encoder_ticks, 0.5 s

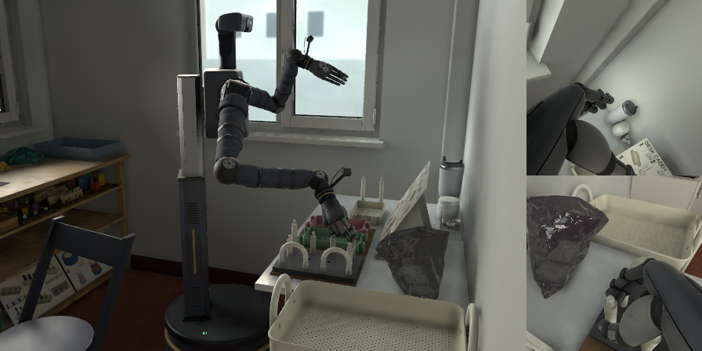R joints -16 46 7 99 -3 -73 131, 420 -603 107, 55 -17 -82, -29 -96 0, 30, tips 15 24 124, 24 70 126, 6 69 125, -10 40 66, -21 39 59. L joints 63 39 -25 125 54 -87 121, 539 115 584, 38 -86 -33, -84 -47 25, 96, tips 15 12 123, 21 -106 124, 4 -106 125, -13 -107 122, -28 -104 102. Torso joints 765. Base. Camera -29 -2039 690, 11 96 -25, 99 -11 0
1861,2569,2124,3177,2017,1221,3537,30,15,24,124,24,70,126,6,69,125,-10,40,66,-21,39,59,2763,2495,1761,3474,2661,1058,3424,96,15,12,123,21,-106,124,4,-106,125,-13,-107,122,-28,-104,102,765,0,0,2048

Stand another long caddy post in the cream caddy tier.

1860,2569,2125,3178,2017,1220,3537,15,16,34,124,22,63,124,4,63,123,-10,40,67,-21,39,59,2763,2495,1761,3474,2661,1058,3424,96,15,12,123,21,-106,124,4,-106,125,-13,-107,122,-28,-104,102,765,0,0,2048
